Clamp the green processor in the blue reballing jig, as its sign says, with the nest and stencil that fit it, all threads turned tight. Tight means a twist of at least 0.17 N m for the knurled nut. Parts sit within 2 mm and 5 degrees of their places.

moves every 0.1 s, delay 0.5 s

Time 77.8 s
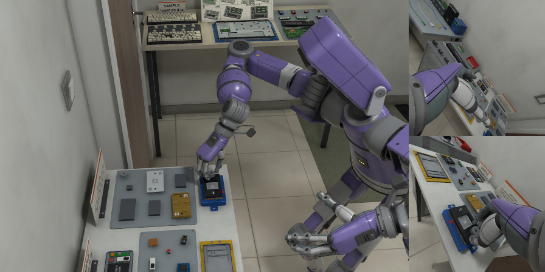C539 R499743501500600500420500440027t515526624i524567625m506567625r490541566e525685591 L547671392435531569562469572096t515512623i521394624m504394625r487393622e631714388

R500500500501522499500t500504499i499498499m500498499
R501501500500538499500t501512497i498495497m500494497r500500498e481488466
R500501501500553500500t502519494i498492496m499490496r500500497
R500500500500561501500t502518495i498490497m499490496e474486440
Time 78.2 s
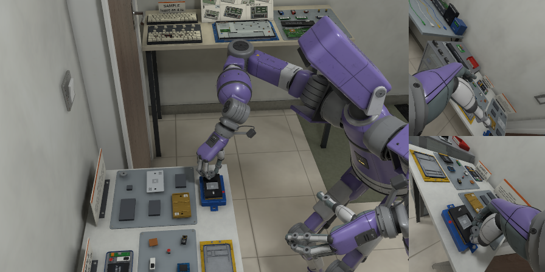C539 R499743501500600500417499444020t515527624i524562626m506562626r490541566e525685591 L547671392435531569562469572096t515512623i521394624m504394625r487393622e631714388

R500500500501561501500t502519495i498490497m499489496r500500497
R500500500501562500500r500500497e486488443
R500500500501562500500t502519494e494479446
R500500500501562500500r500500497e499478453
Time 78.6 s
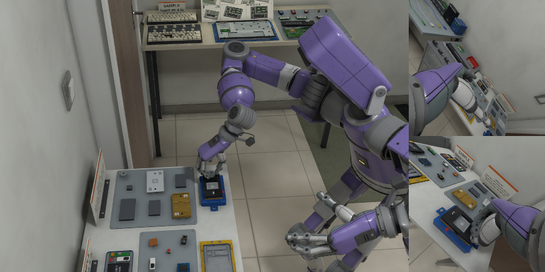C539 R499743501501600499400501493016t515530623i524561625m506562625r490541564e518681578 L547671392435531569562469572096t515512623i521394624m504394625r487393622e631714388

R500500500500562500500e500489465
R500500500500561500500
R501500500500560500500m500489495r500501498
R501500500500562500500e498508495
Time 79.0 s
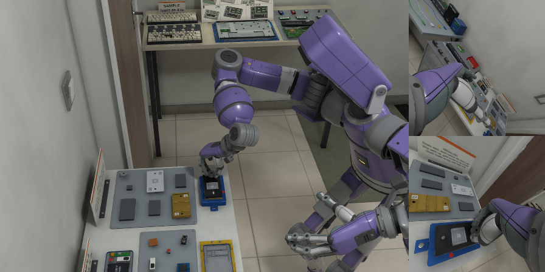C539 R499743501500600500432500573016t515530624i523560625m506561625r490541560e512675554 L547671392435531569562469572096t515512623i521394624m504394625r487393622e631714388

R500500500500561500500
R500500499500561500500r500501499
R500500499500560500500
R500500499500560500500
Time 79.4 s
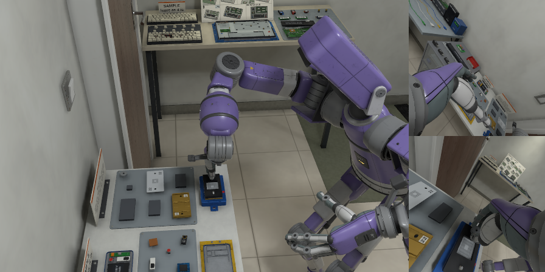C539 R499743501500600500516500599016t514531624i523560625m506561625r490541558e511675544 L547671392435531569562469572096t515512623i521394624m504394625r487393622e631714388

R500500499499560501500
R500500499499561501500
R500500499499560500500
R500500499499562500500
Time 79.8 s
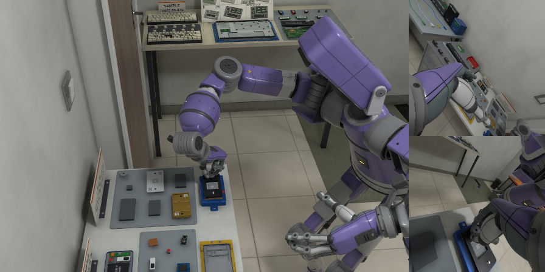C539 R499743502500600500587500549016t515531624i523561625m506561625r490542556e510678548 L547671393435531569562469572096t515512623i521394624m504394625r487393622e631714388

R500500499499560501500
R500500500499558501500
R500500500499556500500
R500500499499538500500
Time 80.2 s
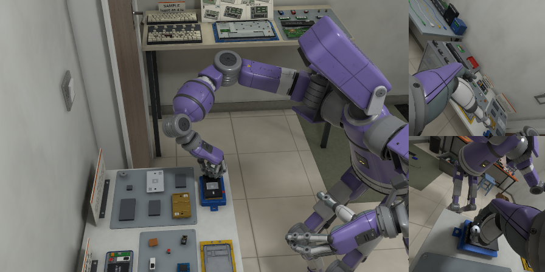C539 R499743502500600501593500463016t515531624i523561625m506561625r490543556e513681566 L547671392435531569562469572096t515512623i521394624m504394625r487393622e631714388

R500500499499515500500
hold
R500500499500500500500
hold
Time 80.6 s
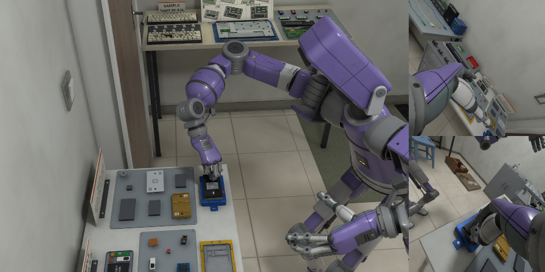C539 R499743502500600501533501405016t515530624i523561625m506561625r490543556e522682586 L547671392435531569562469572096t515512623i521394624m504394625r487393622e631714388

hold
R499500500500497500500t500516495i499492497m500492496
R499500500500494500500t500507498i500497499m500497498
R500500500500486500500t500499500i500501500m500501500e494505493
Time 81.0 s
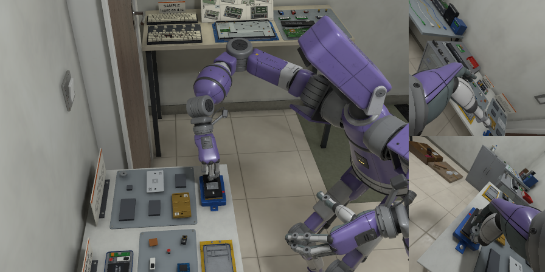C539 R499743501500600500519500402016t515530624i523560625m506560625r490543556e524683589 L547671392435531569562469572096t515512623i521394624m504394625r487393622e631714388

R500500500500476500500t500499500
R500501500501459500500t499498500i499501500m500501500
R500500500501446500500t499498500i499501500m500502500
R500500500500441500500t499497500i500502500m500503500
R500500500500439500500t500498500m500503500
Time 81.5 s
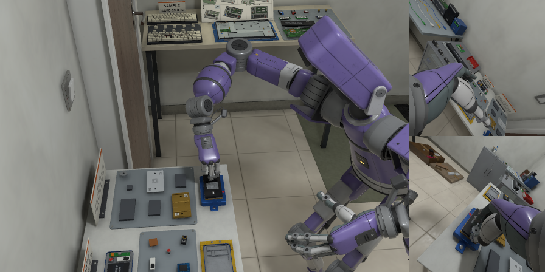C539 R499743501500600500524500403017t516529624i524561625m506561625r490543556e523683588 L547671392435531569562469572096t515512623i521394624m504394625r487393622e631714388

R500500500500438500500t500499500i500502499e485494446
R500500499501438500500t500501500m500502500r500500501
R500500499501439500500i500502500r500499505e494493456
R500500500501438500500r500498506
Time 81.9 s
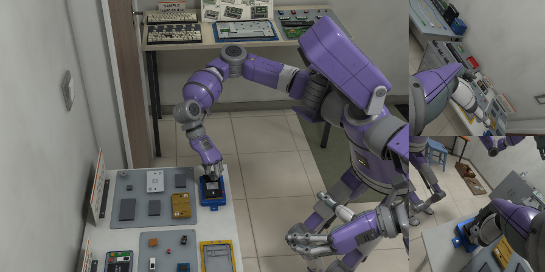C539 R499743501500600500577500436022t515527624i523564626m506563625r490543556e515684572 L547671392435531569562469572096t515512623i521394624m504394625r487393622e631714388

R499500501501438501500r500498506e501484471
R500500500500437501500r500499505e504476479
R500499500500439501500
R500500501500440500500r500500502e503487499
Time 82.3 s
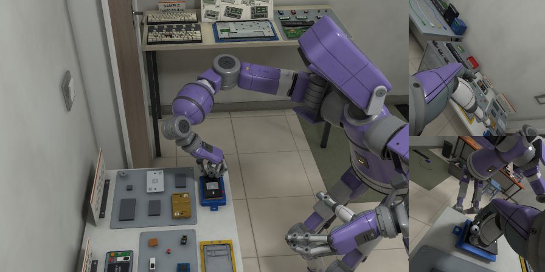C539 R499743501500600499598500520025t515526624i523566625m506566625r490542557e510682552 L547671392435531569562469572096t515512623i521394624m504394625r487393622e631714388

R500500500501439500500
R500500500500438500500e504487514
R500500500500440500500
R500500500500440500500
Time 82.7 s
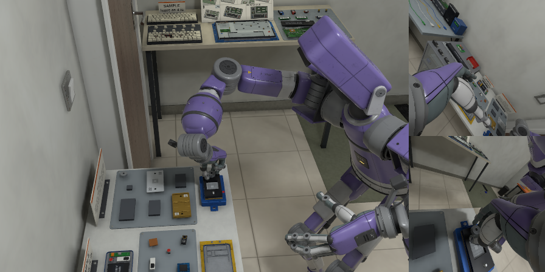C539 R499743501500600499544501590026t515527624i523567625m506567625r490540564e511675543 L547671392435531569562469572096t515512623i521394624m504394625r487393622e631714388

R500500500500439500500
R501500500500439500500e507518556
R501500500500439500500
R500500500499440500500e520530567
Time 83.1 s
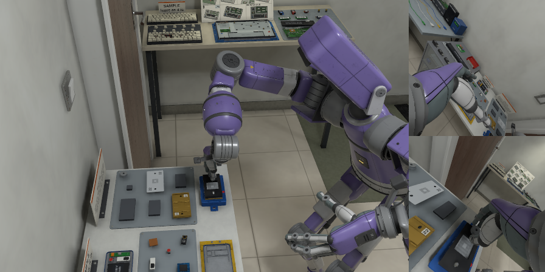C539 R499743501500600500458500591026t515527624i523567625m506567625r490540566e512670549 L547671392435531569562469572096t515512623i521394624m504394625r487393622e631714388

R500500500499442500500
R499500501500444500500
R498498501499463500500
R498499500499484500500
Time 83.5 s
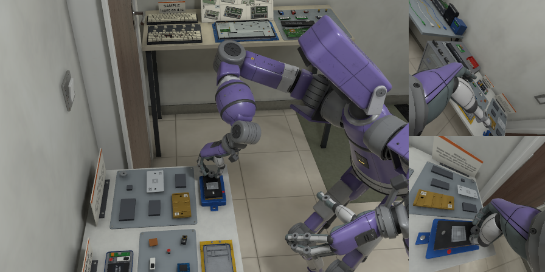C539 R499743501500600500403500524026t515527624i523567625m506567625r490540566e516675571 L547671392435531569562469572096t515512623i521394624m504394625r487393622e631714388

hold
hold
hold
hold
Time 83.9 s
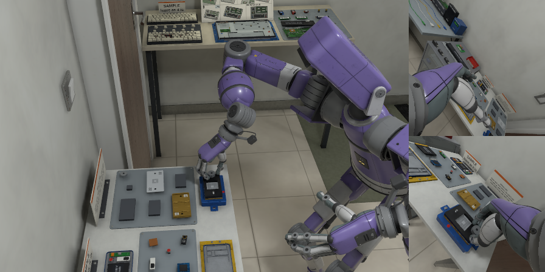C539 R499743501500600501416500446026t515527624i523567625m506567625r490540566e525685590 L547671393435531569562469572096t515512623i521394624m504394625r487393622e631714387

Rt500504500i500496500m500496500
R500500500500501500500i500495500m500495500
R500500501500503500500t500501500i500495500m500495500
R500500500500506500500t500499500i500495500m500495500
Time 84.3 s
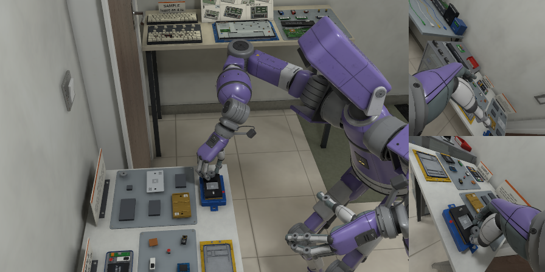C539 R499743501500600500420500440026t515527624i523567625m506567625r490540566e525685591 L547671392435531569562469572096t515512623i521394624m504394625r487393622e631714387

R500501500500513500500t500501500i500499500m500499500
R500501500500522500500t501509498i499497499m500497498r500500499
R500501500500538499500t501517495i499493497m500493496r500500497
R500501500500553499500t502521493i498490496m500489495e475483450
R499500500500561500500r500500497
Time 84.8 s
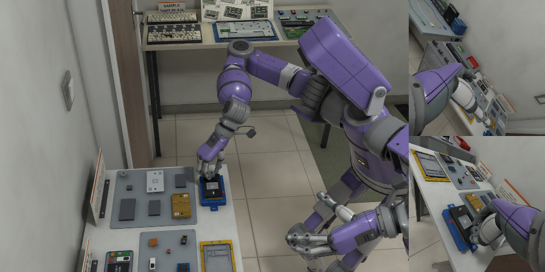C539 R499743501500600500418500443020t515528624i524563626m506563626r490540566e525685590 L547671392435531569562469572096t515512623i521394624m504394625r487393622e631714387

R499499500501561501500i498490497r500500497
R500500500501561500500t503520494e486489442
R500500500501563500500r500500497e493480446
R500500500501562500500e499477452
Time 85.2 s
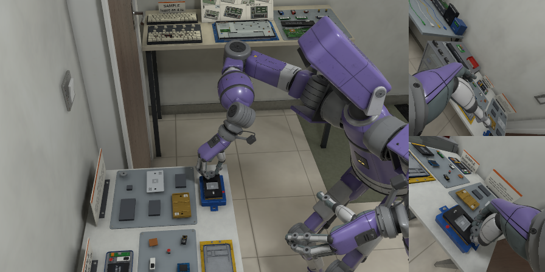C539 R499744501501600499402501482016t514530624i524561625m506562625r490540564e518681578 L547671393435531569562469572096t515512623i521394624m504394625r487393622e631714387

R500500500501562500500r500501497e500488464
R500499500500562500500
R500500500500561500500
R500500500500560500500t504519493r500501499e497511494
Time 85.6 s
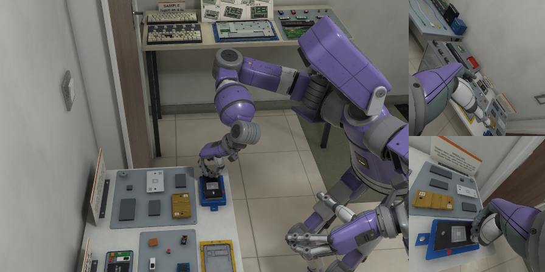C539 R499744501500600499424501565016t514530624i523560625m507562625r490540560e512675554 L547671392435531569562469572096t515512623i521394624m504394625r487393622e631714388

R500500500500561500500
R500500500500561500500
R500500500500561500500r499501499e499506519
R500500500500562500500
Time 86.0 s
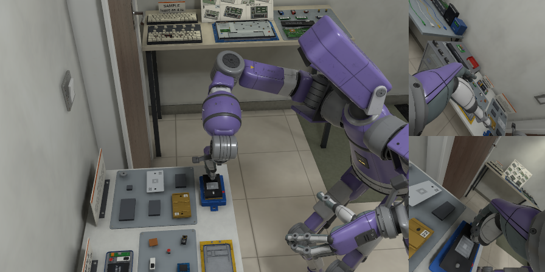C539 R499743501500600500505500600016t514531624i523561625m507562625r490541557e511674543 L547671392435531569562469572096t515512623i521394624m504394625r487393622e631714388

R500500499500562501500
R500500500500561501500
R500500500499561500500
R500500500499561500500
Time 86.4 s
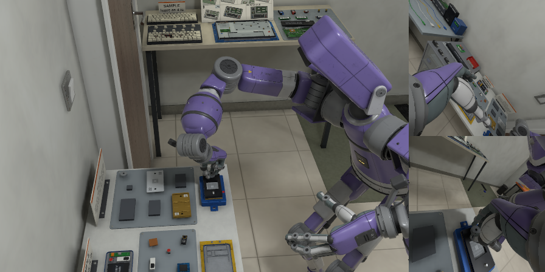C539 R499744501500600500580500559016t515531624i524561625m507562625r490542556e510678548 L547671392435531569562469572096t515512623i521394624m504394625r487393622e631714388

R500500500500560500500
R500500500500559500500e524508551
R500500500499557500500
R500499499499537500500
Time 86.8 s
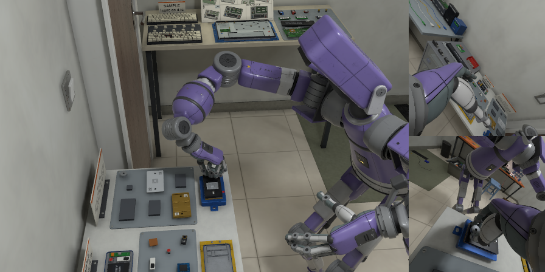C539 R499744501500600501596501473016t516531624i524561625m507562625r489543556e513680566 L547671392435531569562469572096t515512623i521394624m504394625r487393622e631714388

R500499499499515500500
hold
hold
R500500499500498500500t501517495i499491497m499492497
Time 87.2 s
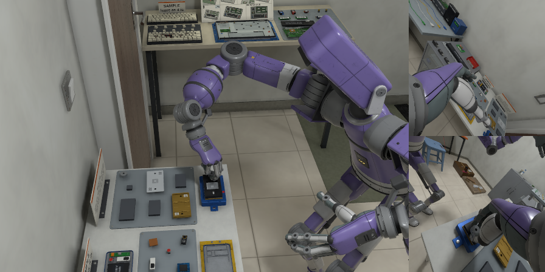C539 R499744502500600501541501409016t516531624i524561625m507561625r489543556e522682587 L547671392435531569562469572096t515512623i521394624m504394625r487393622e631714388

R500500499500495500500t501507499i500496499m500497499
R500500499500486500500t500499500i500501500m500501500e494505493
R500500500501476500500i499502500
R500500501501460500500t499499499i499502500m500502500
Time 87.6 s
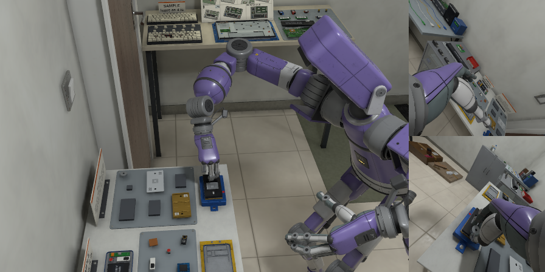C539 R499744501500600500519500402016t516530624i523561625m507561625r489543556e524683589 L547671392435531569562469572096t515512623i521394624m504394625r487393622e631714388

R500500500500446500500t499499500i500502500m500502500
R500501500500439500500t500498500i500502500m500503500
R500501500500439500500t500499500e480497446
R500500500501438500500r500500501e485491445
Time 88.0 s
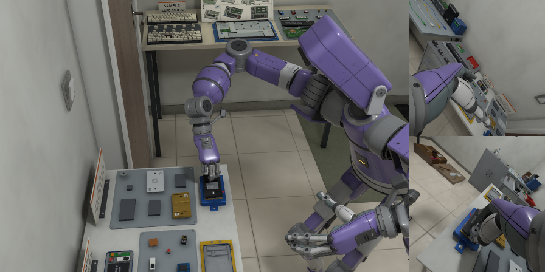C539 R499744501500600500533500406019t516528624i524562626m506562625r489543556e522684586 L547671392435531569562469572096t515512623i521394624m504394625r487393622e631714388

R500499499501438500500i500502500m500502500r500498504
R500500500501438500500r500499505
R500500500501438501500r501499505e497492463
R499500500501438501500r501499506e501483469
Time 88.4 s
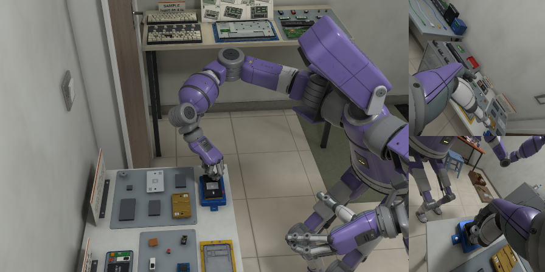C539 R499744502500600500589500454023t516527624i524565626m506565625r489543556e513684567 L547671392435531569562469572096t515512623i521394624m504394625r487393622e631714388

R499500500500439501500e504476478
R499500501500439501500t499499501r500499503
R500499501500438500500r500500502
R500500501501438500500e503489507
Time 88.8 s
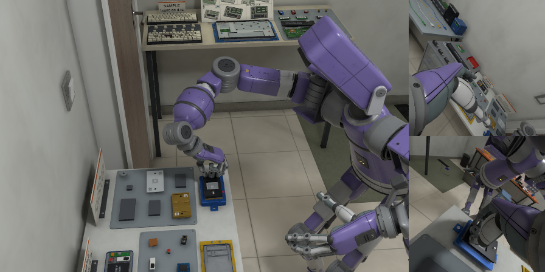C539 R499744501501600499591500541025t516527624i524567626m506567625r489542560e510681549 L547671392435531569562469572096t515512623i521394624m504394625r487393622e631714388

R500500500500439500500
R500500500500439500500
R500500500500439500500
R500500500500439500500
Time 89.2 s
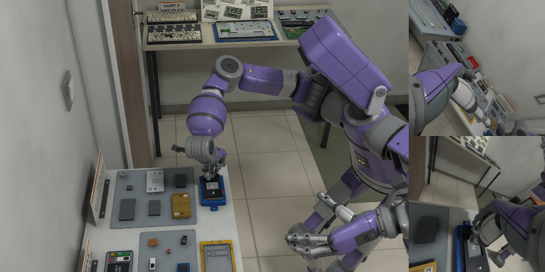C539 R499744501500600499524501597026t515526624i524567626m506567625r490540565e511674544 L547671392435531569562469572096t515512623i521394624m504394625r487393622e631714388

R501501500500438500500e508515555
R501500500499438500500e513526564
R500500500499439500500e520531566
R499500500500441500500
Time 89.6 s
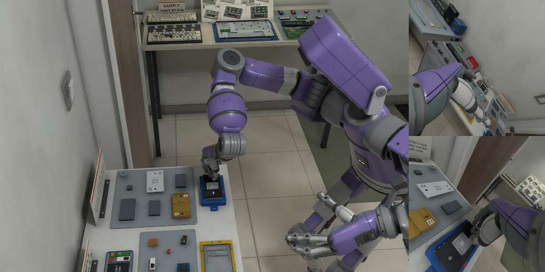C539 R499744501500600500439500579027t515526625i524567626m506567625r490540566e513671553 L547671392435531569562469572096t515512623i521394624m504394625r487393622e631714388

R499500501500445500500
R498498501499464500500
R498499501498484500500
hold
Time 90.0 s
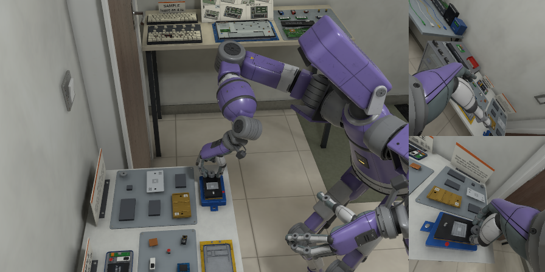C539 R499743501500600500400500501027t515526625i524567626m506567625r490540566e518679578 L547671392435531569562469572096t515512623i521394624m504394625r487393622e631714388

hold
hold
hold
R500500500500501500500t500506500i500494500m500495500
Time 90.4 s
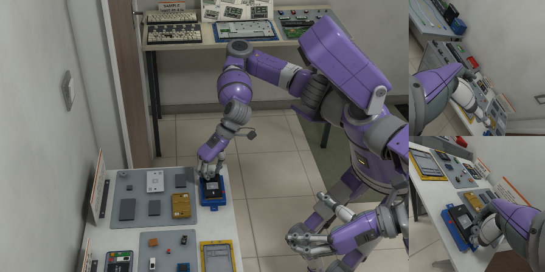C539 R499743501499600501420500441027t515526625i524567626m506567625r490540566e525685591 L547671393435531569562469572096t515512623i521394624m504394625r487393622e631714388

R500500500500502500500
R500500500500503500500t500506500i500494500m500495500
R500500500500506500500t500501500i500494500m500495500
R500501500500513500500t500504499i500498499m500499499
R500501499500522500500t501512497i499495498m500496498r500500499
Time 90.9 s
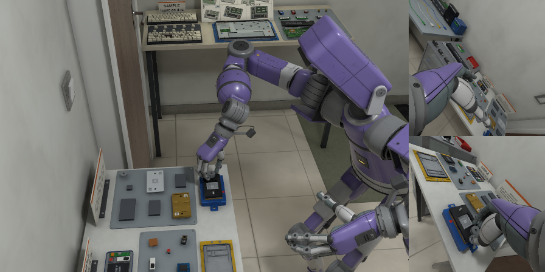C539 R499743501500600500420500440026t515526625i524567626m506567625r490540566e525685591 L547671392435531569562469572096t515512623i521394624m504394625r487393622e631714388

R500501500501538499500t503521494i498492497m499493497r500500497e480488465
R500500500501553499500t504525491i498489496m499490495
R499500500501561500500t504523492r500500497e474485440
R499500500501562501500t504523492i498487496m500489496r500500497
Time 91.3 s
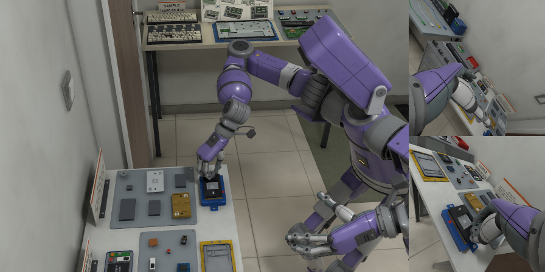C539 R499743501500600500416500446019t514528625i524561626m507562626r490540566e524685590 L547671392435531569562469572096t515512623i521394624m504394625r487393622e631714388

R499500500501562501500i498488496r500500497e487486441
R499500500501562500500r500500497e494479447
R500500500501562500500e499478454
R499500500501562500500r500501497e500488463
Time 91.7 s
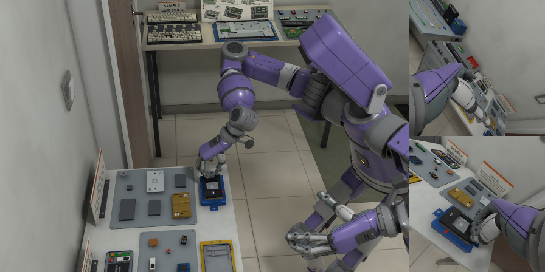C539 R499744501501600500400501504015t514531625i524561626m506562625r490541563e515680572 L547671392434531569562469572096t515512623i521394624m504394625r487393622e632714388

R499500500500562500500
R500500500500562500500
R500500500500562500500m499489495r500501498
R500500500500562500500e498509503
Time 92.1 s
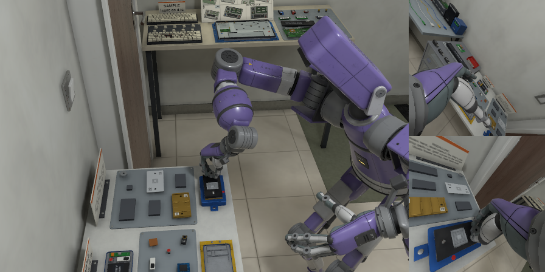C539 R499744501500600500441501581015t514531625i525560626m507562625r490541560e512673550 L547671392435531569562469572096t515512623i521394624m504394625r487393622e631714388

R500500500500562500500
R500500500500562500500
R500500500499560500500
R500500500500560501500
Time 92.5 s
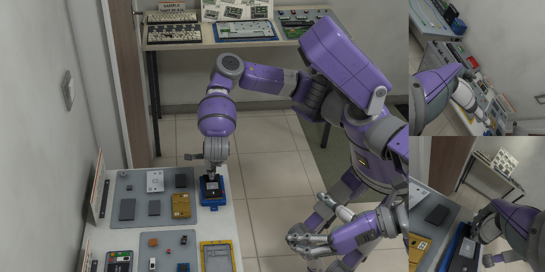C539 R499744501500600500526500597015t514531625i525560626m507562625r490542557e511676543 L547671392435531569562469572096t515512623i521394624m504394625r487393622e631714388

R500500500500560500500
R500500500500562500500
R500500500500562500500e517500553
R500500500500561500500
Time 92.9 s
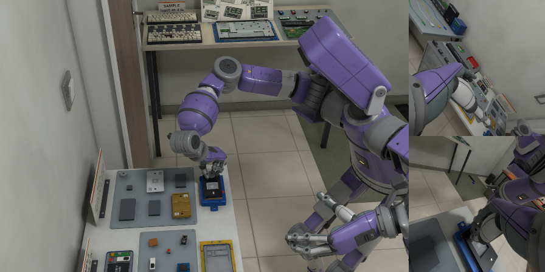C539 R499744501500600500592500539015t515531625i525560626m506561625r490542556e510679551 L547671392435531569562469572096t515512623i521394624m504394625r487393622e631714388

R500500500499560500500e524509552
R500500500499556500500
R500500499499538500500
R500500499499516500500
